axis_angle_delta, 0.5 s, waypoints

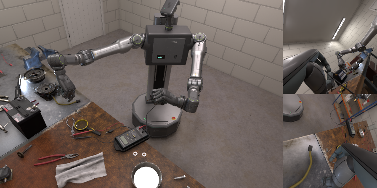R 607 -751 989, 15 -44 -89, 40 84 -36, 37, tips 18 18 148, 18 94 149, 8 52 89, -12 47 78, -26 47 71. L 709 -206 1051, -10 -87 -48, 19 46 -87, 0, tips 21 -44 128, 22 -63 130, 8 -54 74, -12 -51 67, -26 -50 60. Camera 1544 -342 1843, -74 7 -66, 6 100 4

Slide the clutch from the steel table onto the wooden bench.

right position: -15.5 -14.0 -1.5; rotation: 0.11 -0.35 0.93 18.4; thumb: 0.0 0.0 0.0; index: 0.0 0.0 0.0; middle: 0.0 0.0 0.0; ring: 0.0 0.0 0.0; little: 0.0 -0.1 0.0
left position: 0.0 0.0 0.0; gripper: 0.0; thumb: 0.1 -1.0 -0.5; index: 0.2 1.0 -0.5; middle: 0.0 0.1 0.1; ring: 0.0 0.0 0.0; little: 0.0 0.0 0.0
